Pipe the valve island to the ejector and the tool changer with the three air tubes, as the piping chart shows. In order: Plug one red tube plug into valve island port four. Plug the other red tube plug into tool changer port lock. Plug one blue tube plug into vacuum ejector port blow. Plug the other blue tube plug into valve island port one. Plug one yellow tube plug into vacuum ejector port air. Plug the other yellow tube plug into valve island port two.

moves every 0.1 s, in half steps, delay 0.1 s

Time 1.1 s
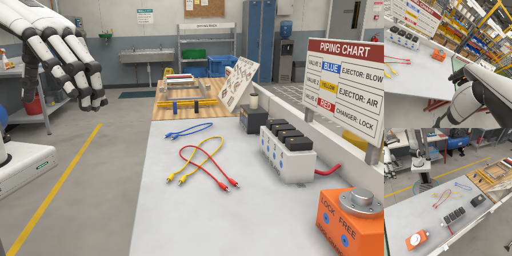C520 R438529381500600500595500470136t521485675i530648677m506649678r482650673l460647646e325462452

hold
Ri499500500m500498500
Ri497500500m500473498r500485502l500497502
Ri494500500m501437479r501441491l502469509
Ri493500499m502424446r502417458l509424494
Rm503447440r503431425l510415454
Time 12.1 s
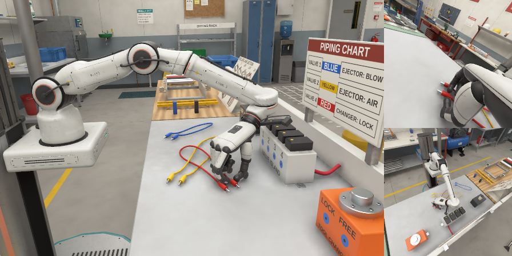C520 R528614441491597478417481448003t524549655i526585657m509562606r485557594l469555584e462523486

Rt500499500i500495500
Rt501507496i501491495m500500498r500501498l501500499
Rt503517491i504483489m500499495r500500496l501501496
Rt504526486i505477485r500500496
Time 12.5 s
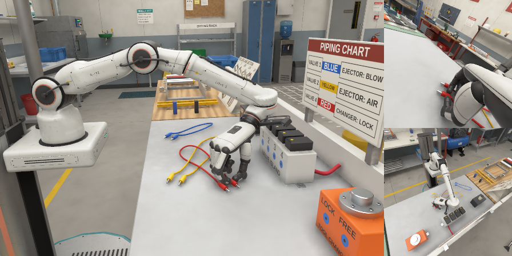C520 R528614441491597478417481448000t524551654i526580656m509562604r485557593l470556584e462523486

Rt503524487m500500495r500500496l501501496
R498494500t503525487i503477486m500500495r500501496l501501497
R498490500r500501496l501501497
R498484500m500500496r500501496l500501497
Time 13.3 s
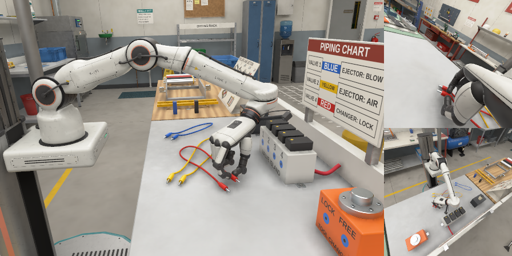C520 R528609441491597478417481448000t525553654i526580656m509561593r486558583l469558575e461520486

R498478500
R498488500m500502498r499502498l500500499
R498496500
hold
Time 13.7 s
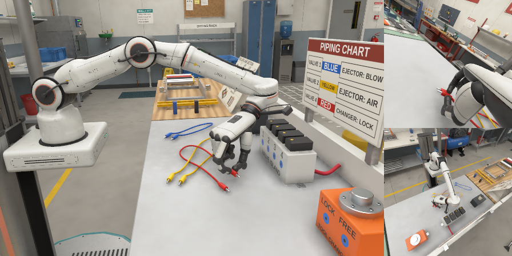C520 R528606441491597478417481448000t524553654i526580656m509564589r486560580l469559573e460518486

hold
R498492500502494498500
R498484500505484495500
R498474500505476493500
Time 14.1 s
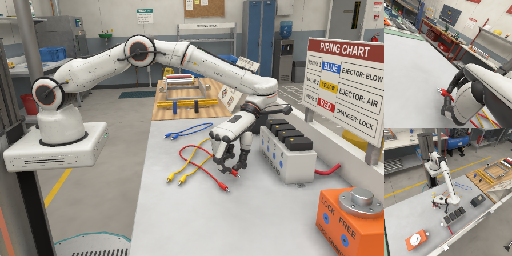C520 R528605441493597479418482445000t524553654i526580656m509564589r485560579l468559572e460517486

R498470502505472493500
R502466502507468491500
R504466502509464491500
R504468500509464491500
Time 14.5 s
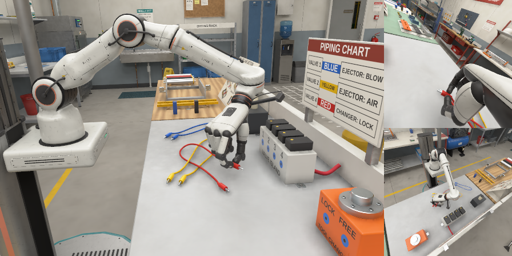C520 R529599441503598483432490428000t525553654i526580656m509564589r485560579l468559572e452502488

R506474501509464491500
R508482499511464493500
R512488499511464493500
R514498500511464493500
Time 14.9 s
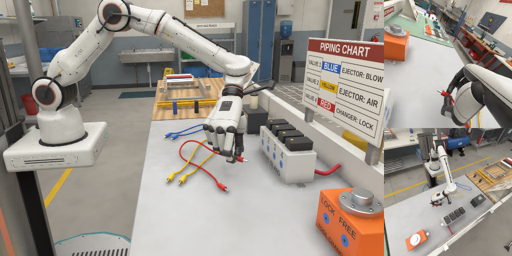C520 R531595441512599492454499411000t525553654i526580656m509564589r485560579l468559572e442490488

R514506500511464493500
R514516500513464495500
R514522500513464495500
R512522497510466497500
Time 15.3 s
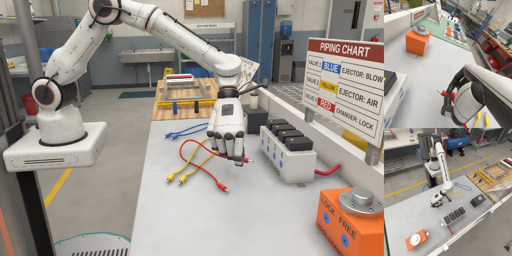C520 R535598442516599505480508402000t525553654i526580656m509564589r485560579l468559572e437484487

R510520497510470497500
R508518497508474497500
R506516497508480497500
R504512498506484499500
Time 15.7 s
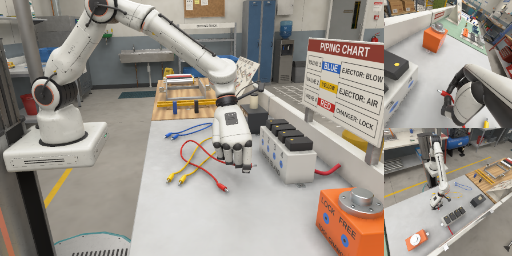C520 R538602442515598515501515401000t525553654i526580656m509564589r485560579l468559572e435483484

R500510498504488498500
hold
R498500500500498500500
hold
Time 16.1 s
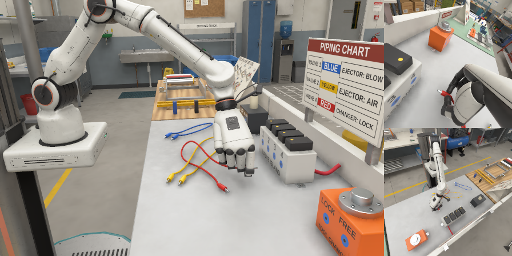C520 R539604442514597519508518402000t525553654i526580656m509564589r485560579l468559572e435483482

R498498500500500500500
hold
hold
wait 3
R513498506
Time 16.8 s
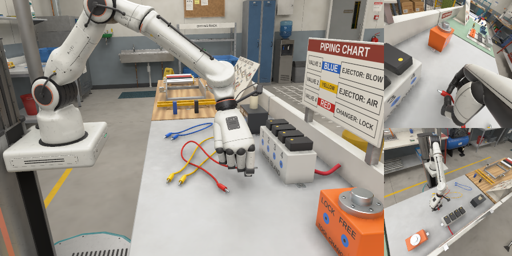C520 R539604442514597518508517402000t525553654i526580656m509564589r485560579l468559572e435484482

R531498512500502500500
R543500515
R543498513500502500500
R543498511
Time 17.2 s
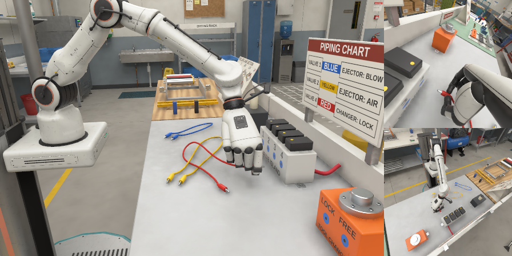C520 R546604445514597518507518402000t525553654i526580656m509564589r485560579l468559572e439487483

R543498509
R537498506
R528496503
R518496500
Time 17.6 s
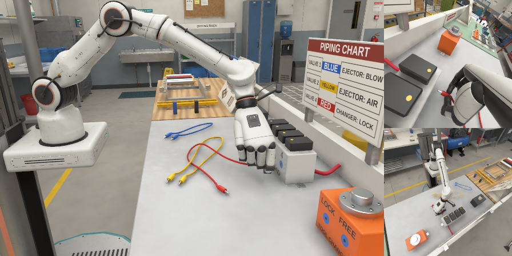C520 R554604447514597518507518402000t525553654i526580656m509564589r485560579l468559572e445493483

R510498499
R506498501
R506498501
R506498501
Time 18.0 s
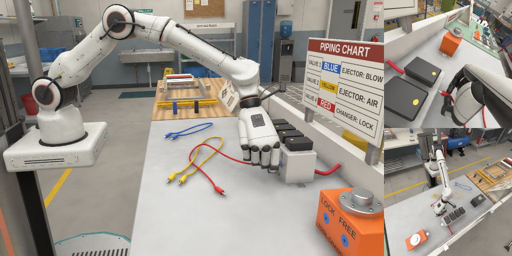C520 R557604447514597518507518402000t525553654i526580656m509564589r485560579l468559572e447496483

R504498500
hold
hold
R502498500
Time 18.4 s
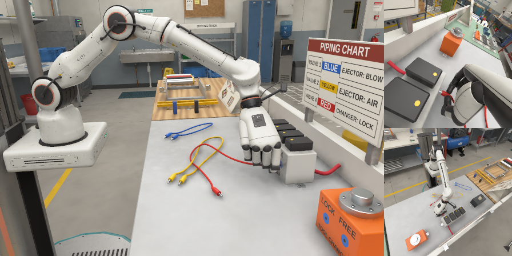C520 R558604447514597518507518402000t524553654i526581656m509564589r485560579l468559572e447496483

hold
hold
R508496503
R513496506
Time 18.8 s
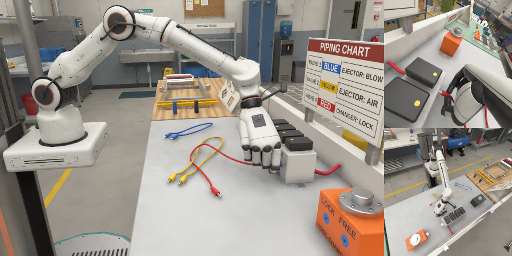C520 R558604447514597518507518402000t524553654i526581656m509564589r485560579l468559572e447496483

R517494506
R521494509
R525494509
R525494509
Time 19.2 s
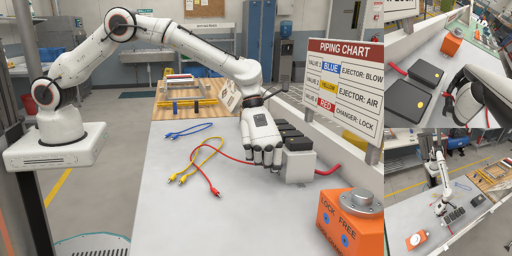C520 R559604447514597519506518402000t521553654i526581657m509564589r485560579l468559572e448498483

R521494509
R517494508
R519494510
R519494510
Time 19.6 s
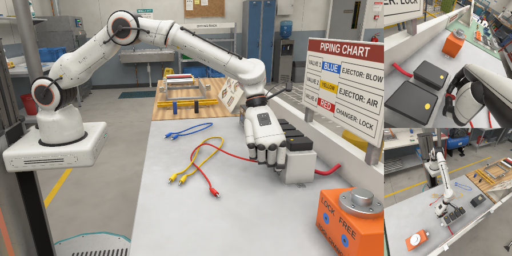C520 R562604448514597519506518402000t521554654i526581657m509564589r485560579l468559572e450500483

R517494508
R515492508
hold
R505496505
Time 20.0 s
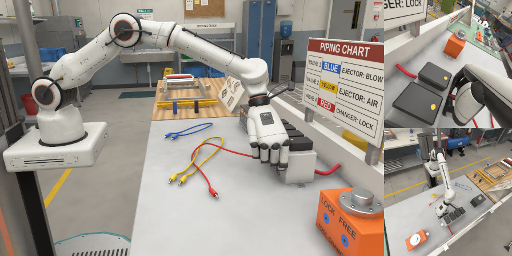C520 R564603449514597519506518402000t521553654i526578655m509564589r485560579l468559572e451502484

R493502495t506523487i504480489r500501500
R485504488500500500500t505521489i504481489
R487504490t501497503i499503504m500498517r500497514l502496512
Rt502499501i500502502
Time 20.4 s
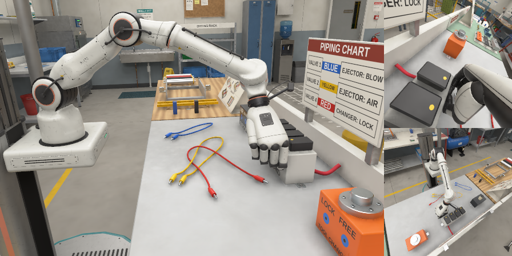C520 R563604448514597518506518402000t523559653i527573654m509564589r486561580l468559573e451501484

Rt503509496i501492497m500499510r500498508l501498507
Rt505521488i504481488m500501496r500501497l500501498
Rt505525485i505477485m500500497r500500497l501500497
R484496498t504518488i504484488m500499499
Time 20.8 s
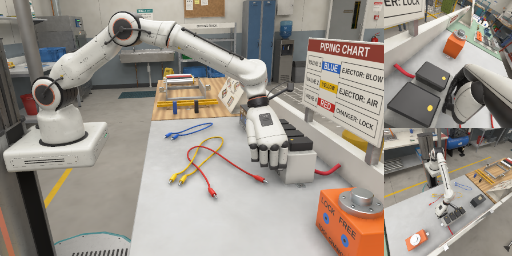C520 R563604448514597518506518402000t524558653i527573655m509562600r486558589l469556581e451501483

R466494498500502500500t502503496i501500497m500500502r500499502l501500502
R460492499500512500500t501487501i499515501m500500503r500500503l500500503
R468494502500522500500t500483503i498518503m499500503r500500503
R477498503498528502500t500486502m499500503r500500503l500500502
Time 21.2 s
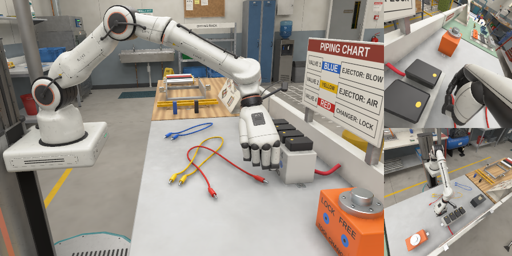C520 R557603447516597518501518402000t525552653i527581654m509562603r486557591l470555583e447496484

R483502504498532502500m500500502
R485502504498534502500t500499500
R485500504500534502500t500501500
R485498506500534502500
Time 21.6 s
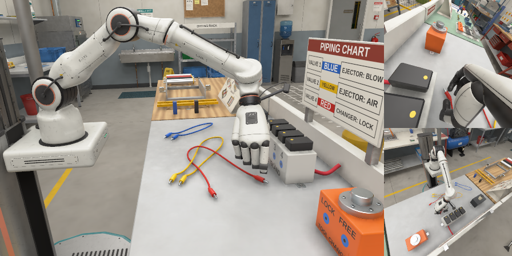C520 R554604448519597512477516404013t524542654i525591657m509561605r486557594l470555584e449497485

R485500506498534504500i499499500
R485502504498534504500
R485502504500534502500i500499500
R485500504500532502500
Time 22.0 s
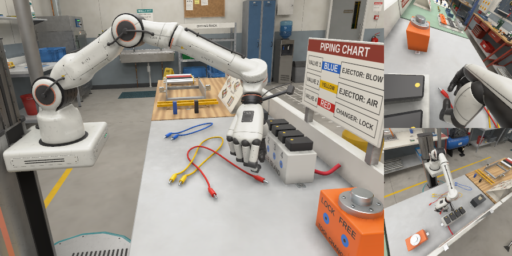C520 R551604448520598506453515413011t524544654i524591657m509561605r486557594l470555584e452502487

R487500505500528502500t500501501
R490500503500526502500
R492500503500522500500t500501500
R492500503500516500500
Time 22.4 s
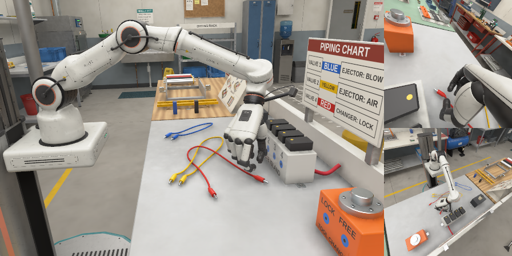C520 R548604449520598502435514425010t524544655i525590657m509561605r486557594l470555584e455506487

R492500501500512502500
R494500499500508502500
R498498500
hold
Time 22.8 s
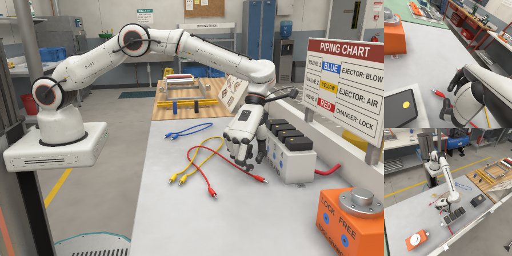C520 R548604449519598500429514431010t524545654i525590657m509561605r486557594l470555584e456509487

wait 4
R500498502
hold
hold
hold
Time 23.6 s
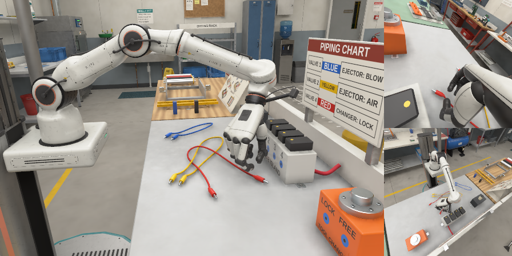C520 R548604449519598500429514431010t524545654i525590657m509561605r486557594l470555584e456509487

R501508492498500500500
R504516484496498502500
R504522482
R504522486498498502500
R501524490498500502500
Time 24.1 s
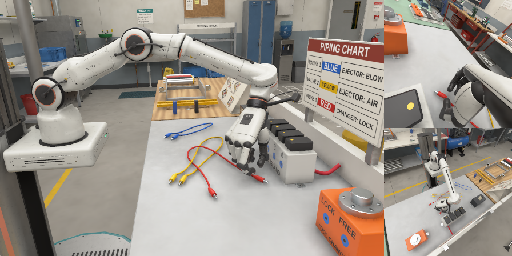C520 R549608447518598498430512430010t524545654i525590657m509561605r486557594l470555584e458513486

R500526496
R498522498
R498516500
R498508500
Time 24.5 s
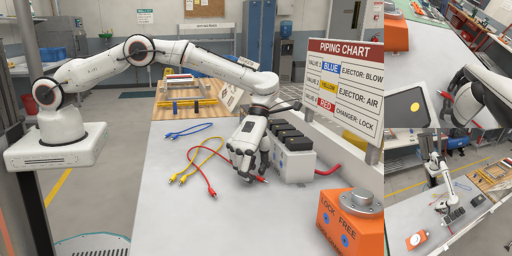C520 R549613445517599498430510430010t524545654i525590657m509561605r486557594l470555584e460517485

hold
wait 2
Rt500504500i500496500
hold
Ri500496500
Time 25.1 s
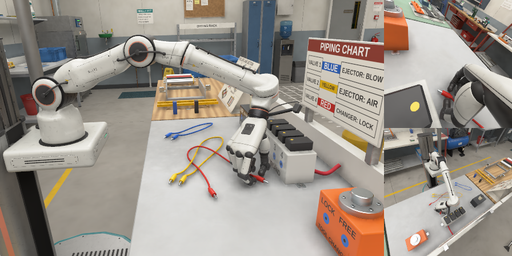C520 R549614445517598497430511430009t524546654i525589657m509561605r486557594l470555584e460517485

Rt500502500i500496500
Rt500502500i501496500
Rt500503500i501496500
Rt500503500i501496500
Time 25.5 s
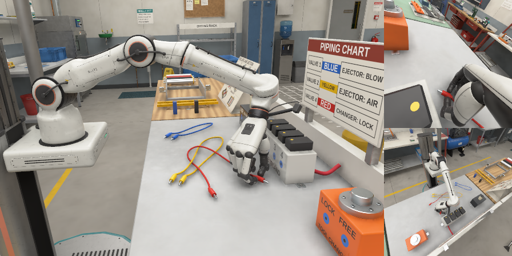C520 R549614445517598498430511430002t524549655i525584657m509561605r486557594l470555584e460517485

Rt500499500i500500499
R496496500t501508496i501491495m500500498r500500498l501500499
R494492499t502518490i503482489m500500495r500500496l501500496
R490486501t504525486i505477485r500500496
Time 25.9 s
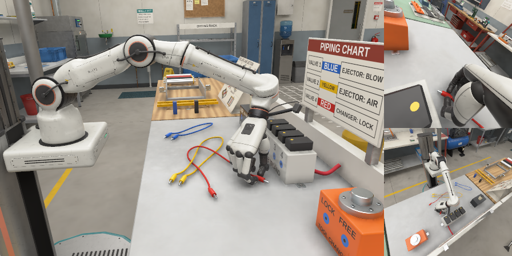C520 R549614445517598498430511430000t524551654i526582656m509561605r486557593l470555584e460517485

R486482500i505478486m500500495r500500496l501501496
R482476500t504524487i505477487m500500495r500500496l501501496
R480474498r500501496
R484476498m500500496r500501496l500501497
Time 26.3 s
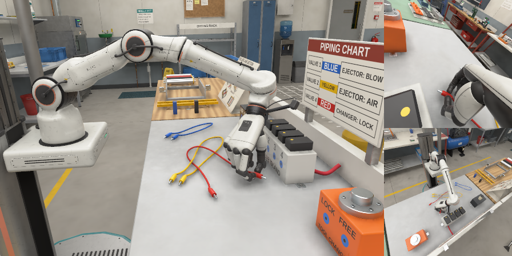C520 R547611445518598498430511430000t524553653i526580655m509562598r486557588l470556579e458512485

R488482499t504524487i505477486m500500496r500501496l500501497
hold
R496494500m500501496r500501497l500501497
hold
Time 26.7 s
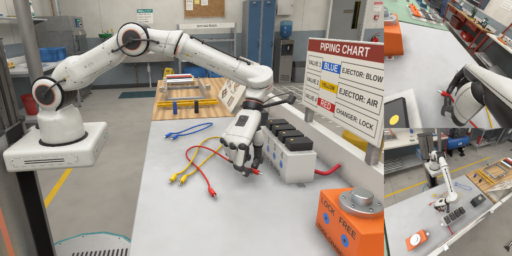C520 R544607445518598498430511430000t524552654i526580656m509562593r486558583l470558575e456508485

Rm500501497r499502498l500501498
R498498500500498500500
R498488500500492500500
R496478500500484498500m500501500r500502498l500501500
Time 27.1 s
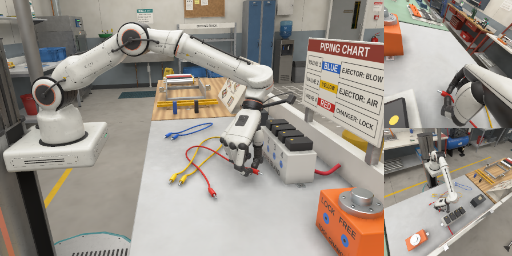C520 R544607445517598498430511429000t524552654i526580656m509563589r486560581l469559573e455508485

R494466501500476498500
R492458501500470496500
R488452499500466496500
R482454498502464496500
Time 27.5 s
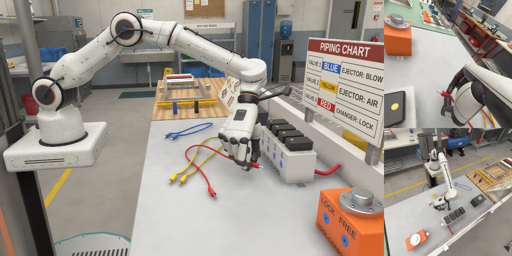C520 R544601445519598501443512419000t524552654i526580656m509564589r486561579l469560572e450499486

R474464497502464496500
R470476496502464496500
R472496497502464496500
R480514498502464496500
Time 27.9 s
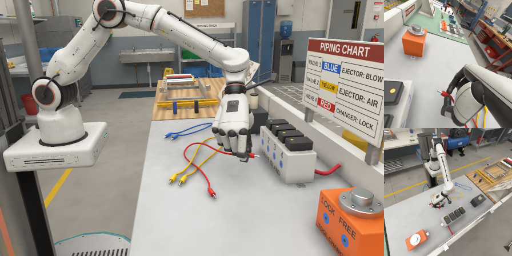C520 R539594445521598508468514406000t525552654i526580656m509564589r486561579l469560572e438486486

R492528499502466496500
R502532500502470496500
R506530499502474498500
R508526499500478498500
